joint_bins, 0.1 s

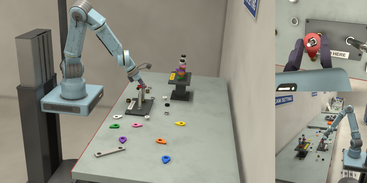R joints 60 26 55 135 62 -6 90, 493 -54 123, 55 16 -82, 28 -96 0, 35. Torso joints 510. Base. Camera 790 -1773 783, -17 91 -37, 98 20 2

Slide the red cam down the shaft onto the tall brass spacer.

129 130 130 129 127 125 130 95 128 128 128 128
